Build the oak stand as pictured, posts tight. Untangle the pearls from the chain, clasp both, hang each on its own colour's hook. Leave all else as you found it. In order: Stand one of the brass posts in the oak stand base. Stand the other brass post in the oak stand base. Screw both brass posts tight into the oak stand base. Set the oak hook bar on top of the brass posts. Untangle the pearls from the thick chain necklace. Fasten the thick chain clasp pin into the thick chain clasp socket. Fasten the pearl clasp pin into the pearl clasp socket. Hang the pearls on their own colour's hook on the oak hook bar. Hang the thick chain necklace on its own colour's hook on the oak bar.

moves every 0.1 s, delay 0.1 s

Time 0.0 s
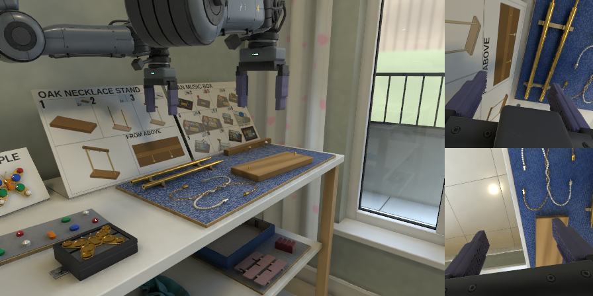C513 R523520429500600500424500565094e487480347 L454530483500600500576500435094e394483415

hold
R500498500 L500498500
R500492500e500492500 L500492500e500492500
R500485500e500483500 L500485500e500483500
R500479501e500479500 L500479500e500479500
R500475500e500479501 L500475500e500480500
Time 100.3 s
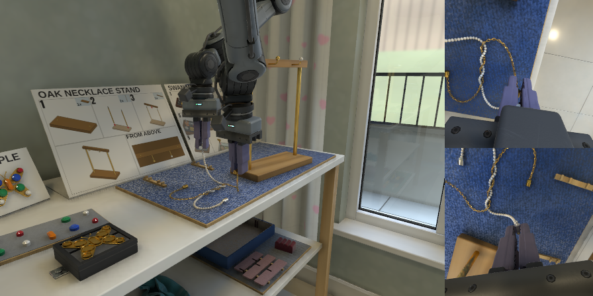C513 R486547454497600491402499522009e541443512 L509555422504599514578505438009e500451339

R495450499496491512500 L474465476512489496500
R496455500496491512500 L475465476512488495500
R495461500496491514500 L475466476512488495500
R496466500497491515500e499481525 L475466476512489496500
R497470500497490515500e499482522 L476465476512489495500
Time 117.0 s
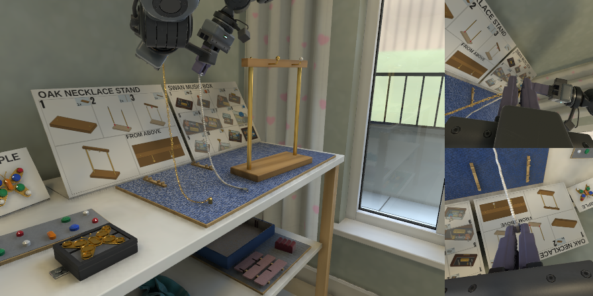C513 R483502469452588503450476417009e561423524 L464489423475513596551418525009e500427301

R489542473499500488500 L467504512497497494500
R487540473499500489500 L468505512497497494500
R485538472499500490500 L468505511496497494500
R487537470499499491500 L471507509496497494500
R494536468499499492500 L479512501495495493500
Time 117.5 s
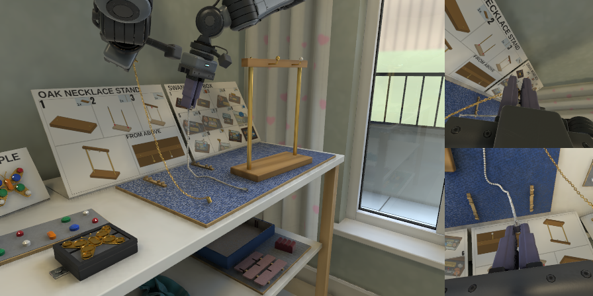C513 R476525455472596502446486417009e552440504 L446492430472523593540414533009e493434307

R503536468499500493500 L491519492494493491500
R513536468499500493500 L503526482494491489500
R519536471499500493500 L509530476493489488500
R524536474499500494500 L511532473492488488500
R528536476500500494500 L512534471493488488500
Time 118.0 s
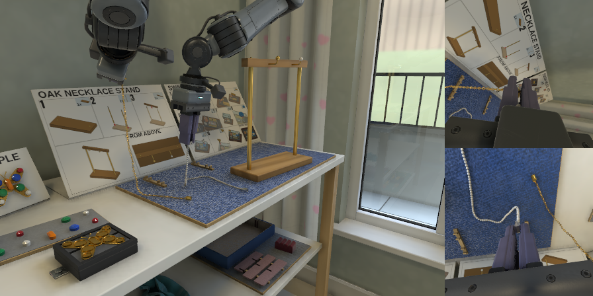C513 R479545437486599501445493417009e544447486 L442503424465539585518414547009e497435308

R531536478500499494500 L512536469493489489500
R531534479499499494500 L513537468493489490500
R529531481499500495500e490502481 L517539472494487491500
R525527483499500496500 L521541476495486491500
R519522489500500497500 L518543482495486492500e517508518
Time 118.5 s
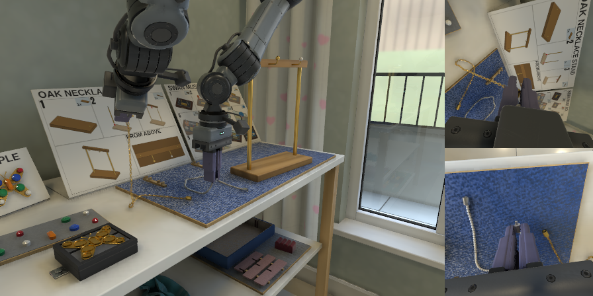C513 R495565425497600500445499417009e539449472 L449524407456557570489420558009e507433309

R513518492 L512545486494486493500
R506512496 L504546489494485494500
R503507499 L500544491495486494500
R501503500 L499533494496489495500
L498521495497493497500
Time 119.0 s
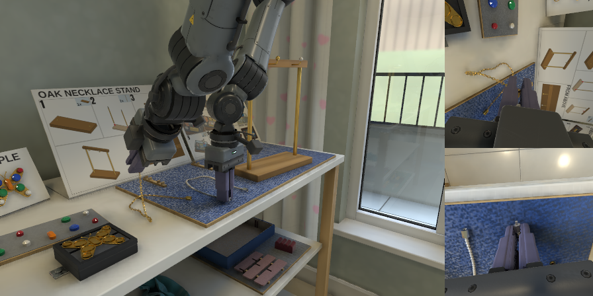C513 R502574421500600500445500417009e534449465 L455549399448569551462428559009e514441324

L500510498
R500500500 L500503500500499500500
hold
hold
hold
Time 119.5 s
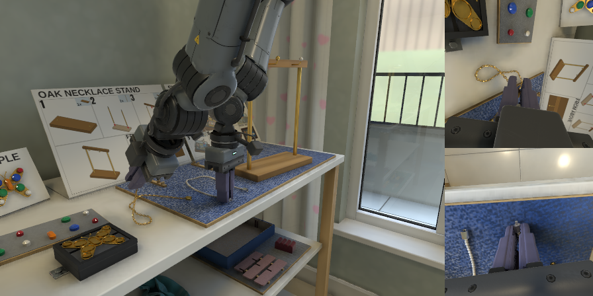C513 R502574421500600500445500417009e534449465 L455555398447571545456431557009e515443329

hold
hold
hold
hold
R500500500500500500525
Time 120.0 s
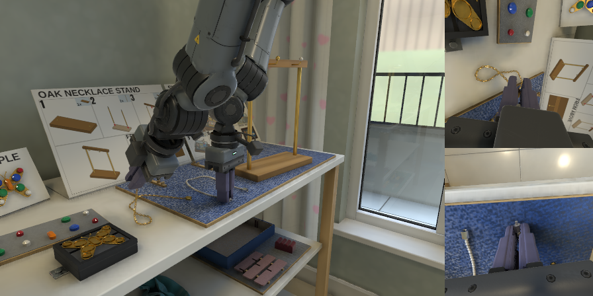C513 R502574421500600500445500417009e534449465 L455555398447571545456431557009e515443329

hold
hold
hold
hold
hold
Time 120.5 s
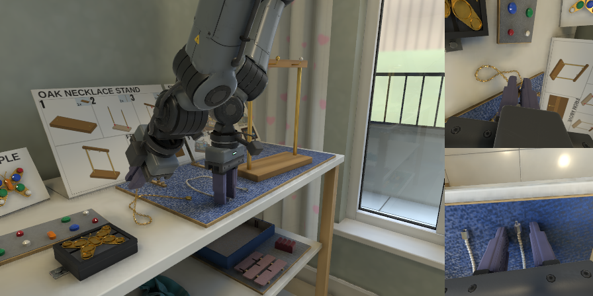C513 R502574421500600500445500417033e534449465 L455555398447571545456431557009e515443329

hold
R500497500 L501500498500499498500
R500492500 L503500495500498497500
R497487500500499500500 L506500491499496495500
R494481501500497500500 L509501488499493492500
R484478502500495500500 L511501486500492491500
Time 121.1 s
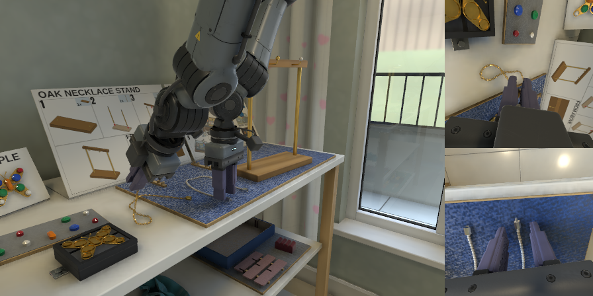C513 R501571421500600500445500416034e537449467 L456555396449574543451433556009e516442328

R475480504500492500500 L512501485500491490500
R468485504500490500500 L512501484499491489500
R467492503500488500500 L512501485499492490500
R469500500500488500500 L513501484499492490500e504494493
R472507498500489500500 L512501485499492490500e503494493
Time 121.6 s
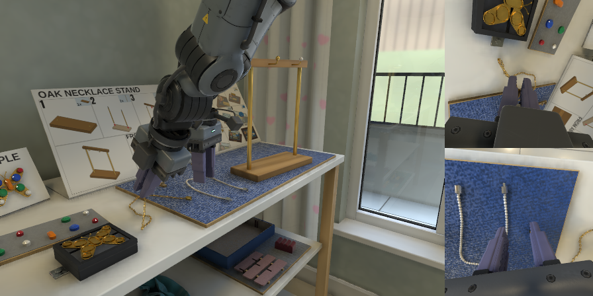C513 R488562422500600500460500409034e534451473 L463555388458584535431446547009e521438325

R478508498500491500500 L509501488499494492500
R486506499500494500500 L506501492500496495500
R493504500500496500500 L504501496500497497500
hold
hold
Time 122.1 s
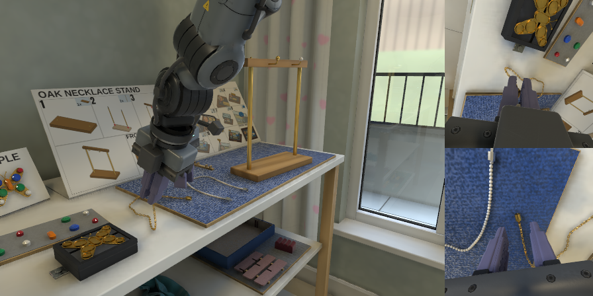C513 R477565422500600500474500403034e525453471 L467556382465589529420456540009e522436323

hold
hold
R500503500
R500507500
R500511499
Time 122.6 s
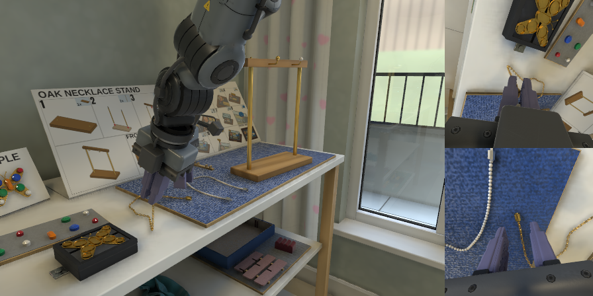C513 R477565422500600500474500403034e525453471 L467556382465589529419456540009e523436323

R500514500500499500500
R500515500500498500500
R500514500
R500511500500499500500
R501508500
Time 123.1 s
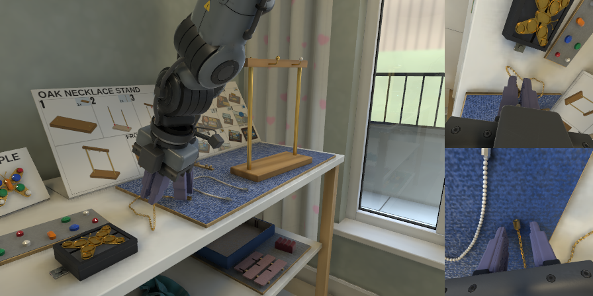C513 R477573422500600500476500403034e520453467 L467556382465589529420456540009e523436323

hold
hold
R500501501500500500466
hold
hold
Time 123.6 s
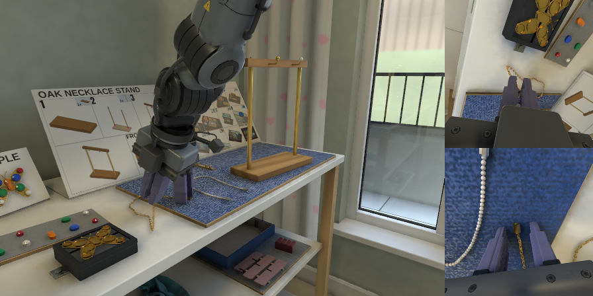C513 R478575421500600500477500403033e518453467 L467556382465589529420456540009e523436323

hold
hold
hold
hold
R500496500 L501499500500499499500
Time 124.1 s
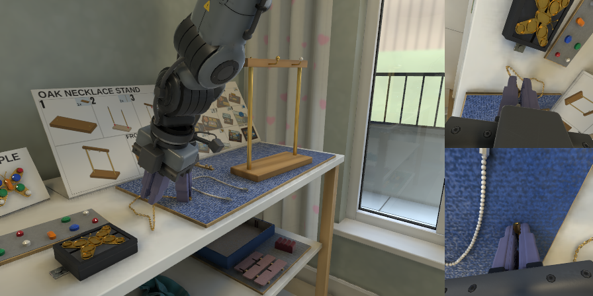C513 R477575422500600500477500403009e518453467 L467556382465589529420456540009e523436323

R500491500 L503499501500497497500
R501484498499501501500e514500512 L506500502500494493500
R502480497497503503500 L508500502500492491500
R502483496495506506500 L509499503501491490500
R502487493494509508500 L510498503501491490500
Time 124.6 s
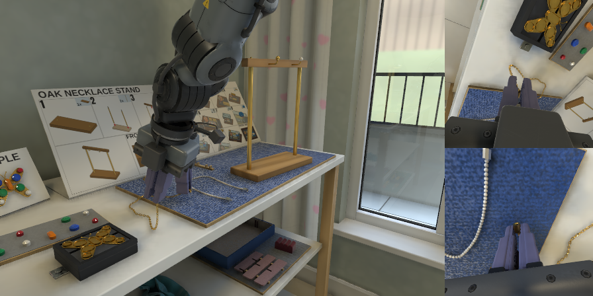C513 R478568421498600498474497403009e524453471 L469556382471592527413463533009e524436324

R502488491493510509500 L510499503500491490500
R503489492492511510500 L510499503500490489500
R503490493491511510500 L510499504500490489500
R502489492491511510500 L510499503500490489500
R502489492492511511500 L510499503500490489500
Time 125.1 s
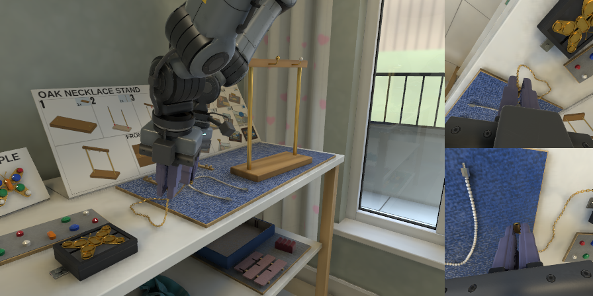C513 R479561417479597486459478412009e537450474 L475555384486596523403482515009e527436328

R502489491492511511500 L510498503500491490500e502502507
R502490492491510510500 L510498503499491490500e502502507
R502491492491510509500 L509499503499490490500
R503494492490509508500 L509499504498490490500
R503496491488509508500 L510499502497490490500
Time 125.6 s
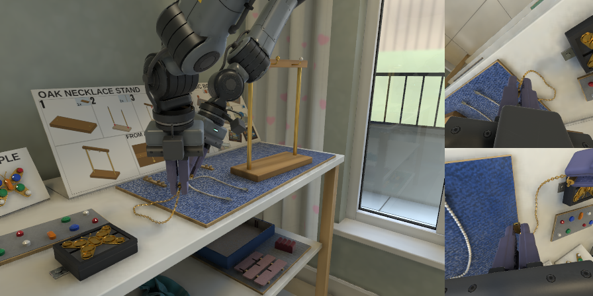C513 R480555412457588477448456427009e546446474 L481554386501598521400502496009e529437333

R503497491487509508500 L510499503497490490500
R503498491487508508500 L510499504496490490500
R502498491488508508500 L510499503496490490500
R502498492488508508500 L509499503497490491500
R502497492487508508500 L510498503497490491500
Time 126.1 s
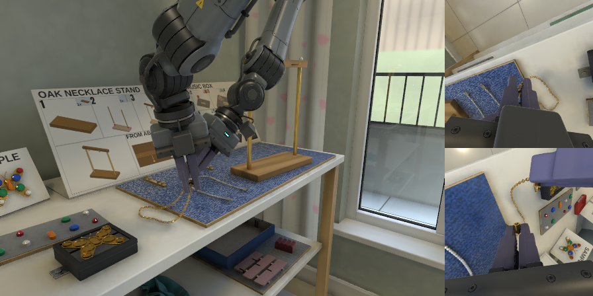C513 R482554407440573467446433449009e548445472 L486554388516597517405520476009e532439342

R503497493488508507500 L510498504497490490500e507501528
R503497491489507506500 L507499505497492491500e505501527
R503498491491506506500 L505499505497494493500
R503499492495504504500 L501499504498496496500
R503499494498501501500 L500500504e501500509
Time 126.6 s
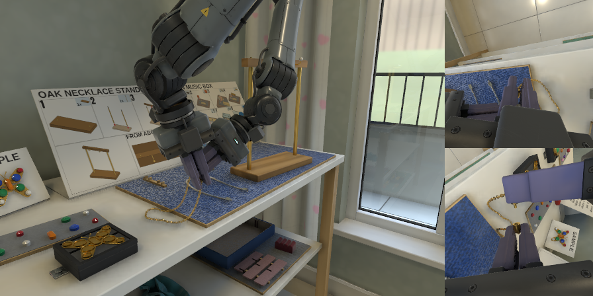C513 R483552403426556462451417473009e545445466 L491553390529594515415533459009e534440354

R502500498499500500500 L500500503e501500506
hold
hold
hold
R500500500
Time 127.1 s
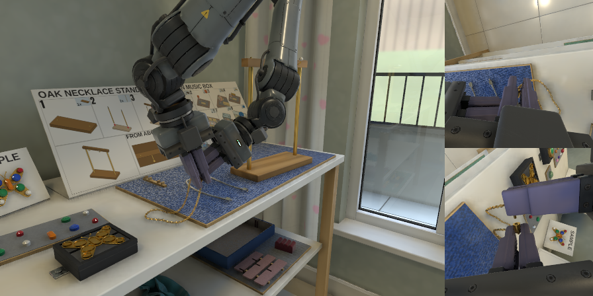C513 R484552401425554462452416476009e544445465 L491553391530594515416534458009e534440357

hold
hold
hold
hold
hold
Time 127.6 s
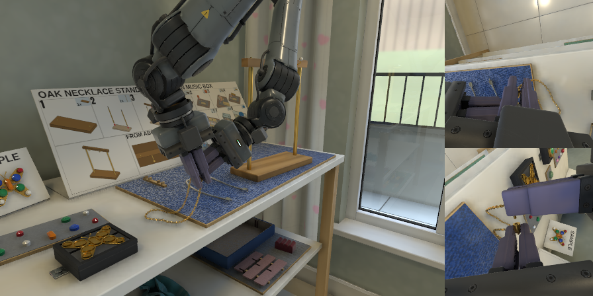C513 R484552401425554462452416475009e544445465 L491553391530594515416534458009e534440357

hold
hold
L499500501
R501500499 L499500502500499500500
R502500498 L499501503
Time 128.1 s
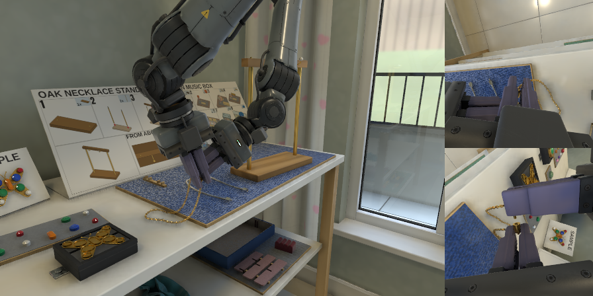C513 R484552401425554462451416475009e544445465 L491553391530594515416534458009e534440357

R502500496 L499501503
R502500496 L498500504501500500500
R502500496 L498500504
R502500496 L498500504
R503499493 L496499506
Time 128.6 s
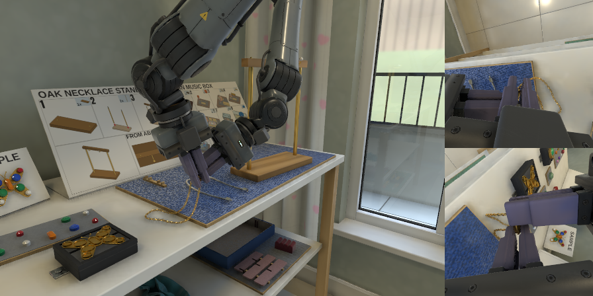C513 R485552400425554463452416475009e543445463 L490553393531594516416534457009e534440358

R503499493 L496499507
R504499492 L496499508
hold
L495499508
hold
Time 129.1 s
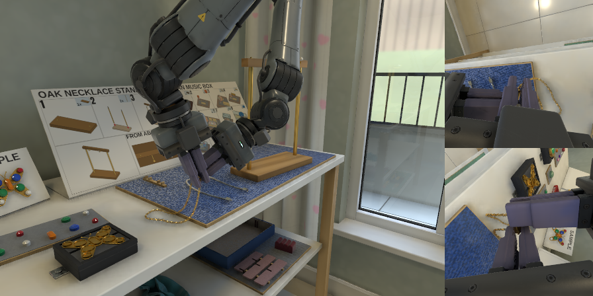C513 R485553400424554464452416475009e543445462 L490553393532594514417535457009e533441358

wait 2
R503499494 L497499506
R502499496 L498499503
R500499499 L499499501
R499500501 L500499499501500501500
L501500499
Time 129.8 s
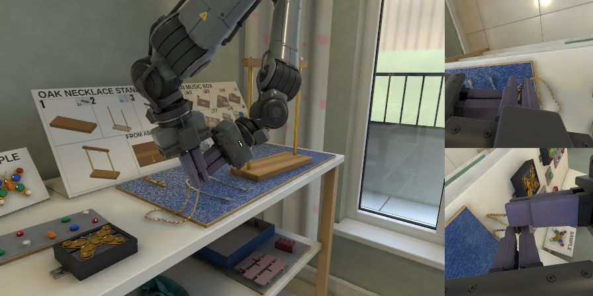C513 R485552400425554462452416475009e543445463 L490553393530594516416534457009e534440358

hold
hold
hold
R499500501500500500515
hold
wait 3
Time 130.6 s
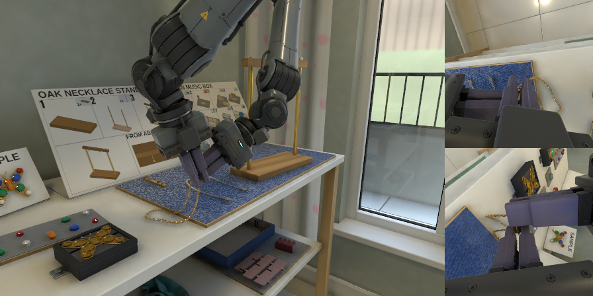C513 R485552400425554462452416475014e543445464 L490553393530594516416534457009e534440358

hold
hold
R502499502
R504497504
R509494507500500499500
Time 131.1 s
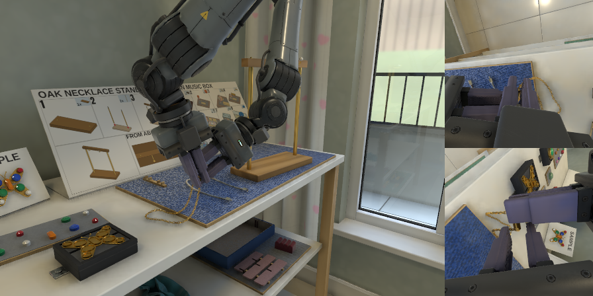C513 R485552401425554462452416476024e544445464 L490553392530594516416534457009e534440358

R513492511501500498500
R515495515503501494500 L497498503501502501500
R515499518505501490500e520491517 L492494509502504502500
R514501521506501487500 L483489517503506504500
R514502523507501486500 L475484526506510506500
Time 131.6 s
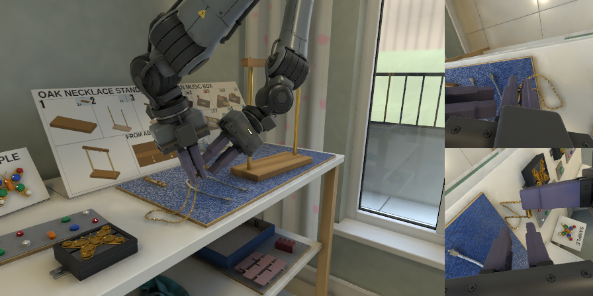C513 R492550408432565466442424472024e554441471 L488551395529594516414533462009e534440358

R515504523508502485500 L470480532507512508500e489507499
R515504523508502484500 L468479535508513508500e486508499
R515505522507501484500 L467478535508514508500e485509504
R515508523507501484500 L467478535508514509500e485509508
R515511520507501484500 L470480533508513509500e484509507
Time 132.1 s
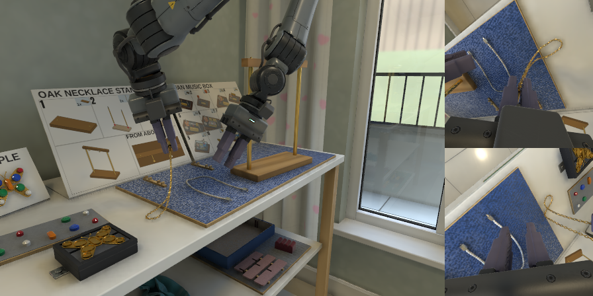C513 R501552421454586478421449464024e562435476 L470540414519595524403522488009e527444358

R515514518508501484500 L474484528506513508500
R514515518508502484500 L485496517503512507500
R515516518508502484500 L500512502499511506500
R516516517507501484500 L514525487496510506500
R514514515507501485500 L523533477493509506500
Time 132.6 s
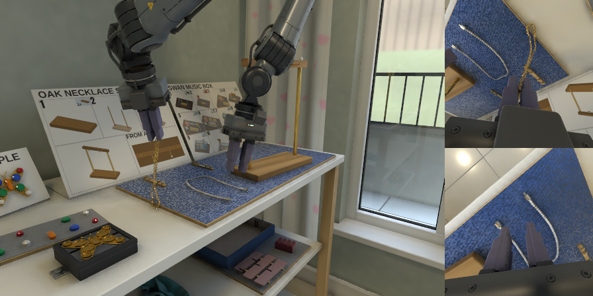C513 R510560432483598492410481462024e561436473 L463538422512596525401509513009e518449355

R512511514506501488500 L526537473492508505500
R508507508504501491500 L527538473492508505500
R505505506 L527538474492508505500e483501482
L526537473492508505500e484502489
R501500501500500499500 L524534474493507505500e489502497
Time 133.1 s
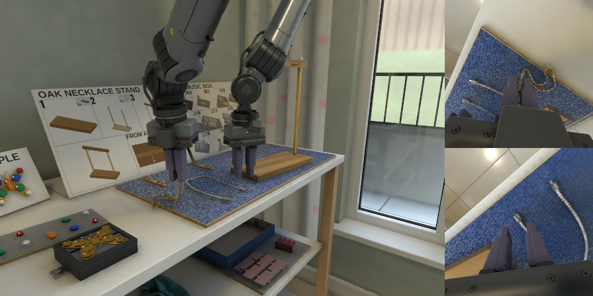C513 R514565437499600500407499462024e556439470 L477559408505600508404502528009e509449340

L522529479494506504500e494502502
L517522483496504502500e497502504
L513515489498502501500e500501503
R500500499 L509510493
L505506496
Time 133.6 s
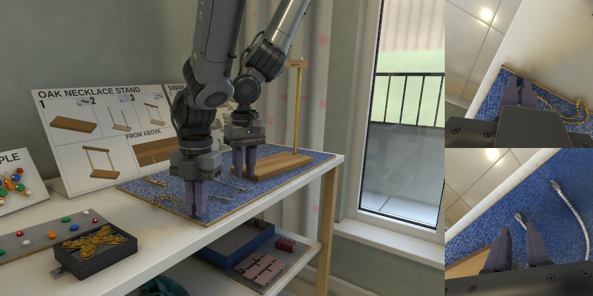C513 R514565437500600500407500462024e556439470 L487572398500600500407500536009e506450340

L503502497
hold
L501501499
hold
hold
R500503500500499500510
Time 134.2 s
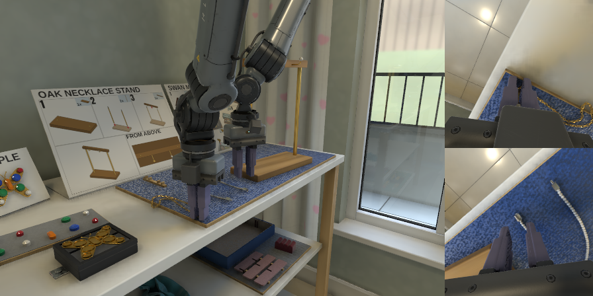C513 R514565437500600500407500462024e556439470 L488573397500600500407500536009e506450340

R500507500
R499511500500498500500
R499514500500497500500
R499515500500497500500
R500514500500497500500
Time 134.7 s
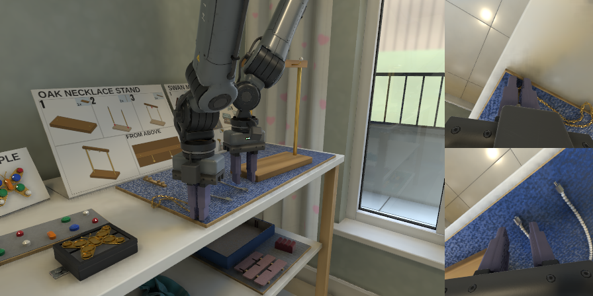C513 R514569437500600500409500459034e553441470 L488573397500600500407500536009e506450340

R500511500500497500500
R500508500
R500504499500499500500
hold
R500501500
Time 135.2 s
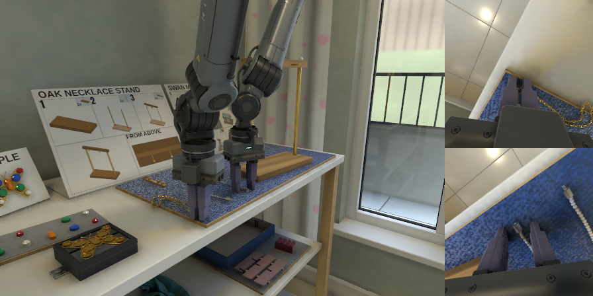C513 R514574437500600500410500455034e548444469 L488573397500600500407500536009e506450340

R500501500500500500466 L500500500500500500525
hold
hold
hold
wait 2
R499501500
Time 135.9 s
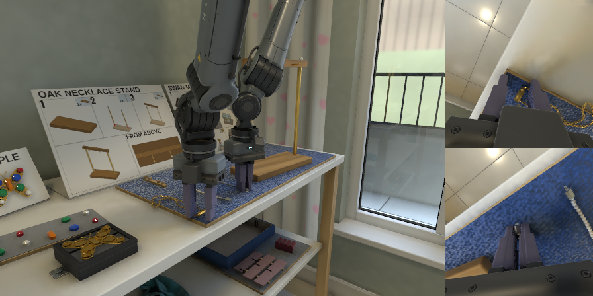C513 R514575437500600500411500455009e548444469 L489573397500600500407500536034e506450340

hold
R500498500 L500498500
R500493500 L500492500
R502487500500501501500e512494507 L501487501500502500500
R505482502500502504500 L502483502499504500500
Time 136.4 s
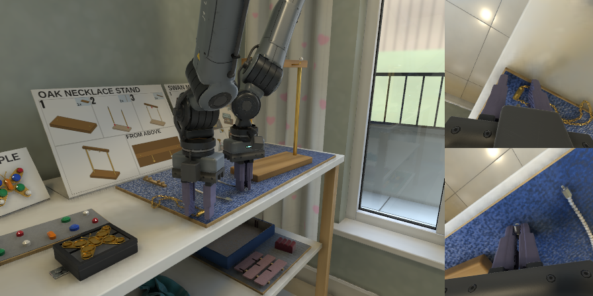C513 R514573437500600500411500455009e550443469 L488572397499600501407499536034e507450339

R508481505501504508500 L504483505500508500500
R512484505500507511500 L504488507500513500500
R514488505500509513500 L504492508500517500500
R515489508501510515500 L504493511500518500500e486503498
R516489508501510516500 L506494509499518500500e485503499
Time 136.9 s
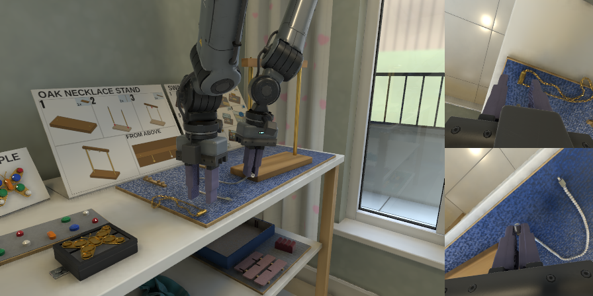C513 R519564439484599501407486465009e561435473 L490564400499600500415499553034e505449335

R517489507500509516500 L505495510500518500500
R517489508500509515500 L505495511500518499500
R515489507500509514500 L505494510500518499500
R512491505500507512500 L506495510500518500500
R509494504501505508500 L505496510500518500500
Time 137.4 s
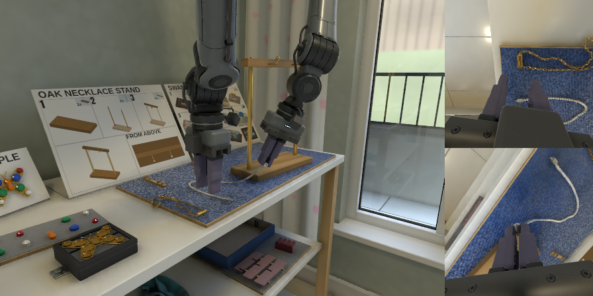C513 R528558443457590507411459482009e568428471 L493561406500600500439500579034e498450335

R505497503501503505500 L505498510500518500500
R501499500 L505501510500518500500
L505503510500518500500e486504509
R500500501 L505504511500518500500
L504505509500518500500
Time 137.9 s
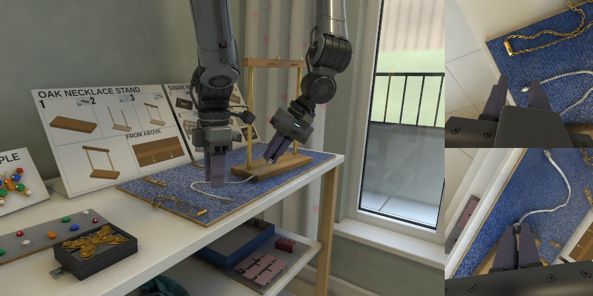C513 R531556444450586510414451486009e569427469 L496560411500600500471500596034e492452338

L506504510500518499500
L506504509500518499500
L505505510500518500500
L505505510500517500500
L505504510500517500500
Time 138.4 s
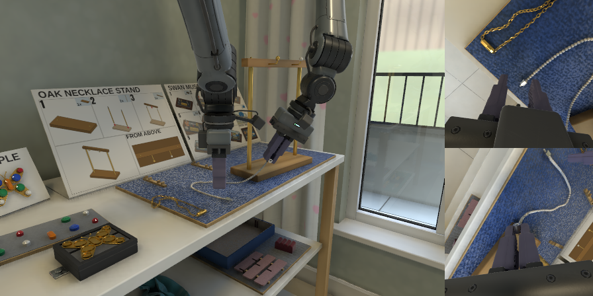C513 R531556444450586510414452485009e569427469 L499563417500600500506500600034e487454345

L504503508500514500500
L502503505500510500500
L502501503500505500500
L501501500500502500500
hold
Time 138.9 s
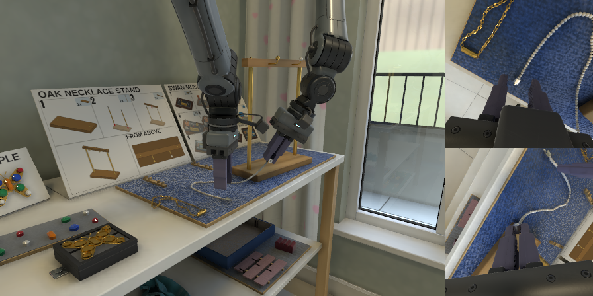C513 R531556444450586510414452485009e569427469 L501565420499600500528500596034e484455350

hold
hold
L500502501500500499500
L501505501500501499500e497501505
L501510502500503500500
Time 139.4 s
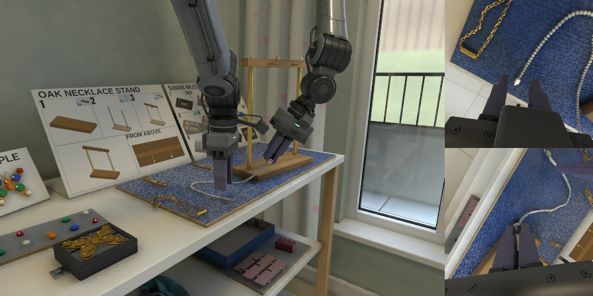C513 R531556444450586510414452485009e569427469 L501566420500600500529500596034e484455351

L500514502500505500500
L501515502500505500500
L500514501500505500500
L500511502500504500500
L500508502
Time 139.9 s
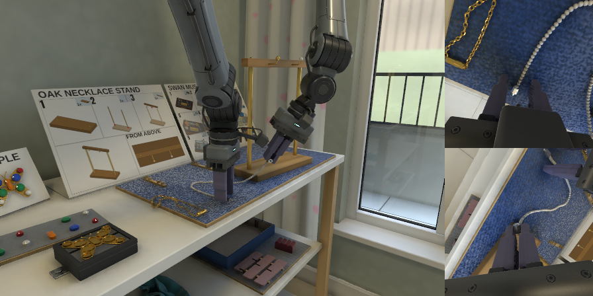C513 R531556444450586510414452485009e569427469 L501573421500600500537500593034e484456357

L501504500500501500500
hold
L500500500500500500466
hold
hold
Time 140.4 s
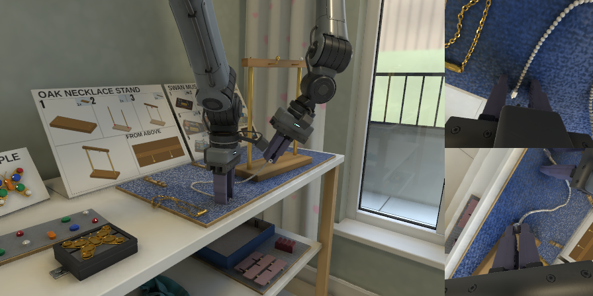C513 R531556444450586510414452485009e569427469 L501575422500600500538500592034e484456359

hold
hold
hold
R499500500 L500498500
R498499500499501501500 L500492500
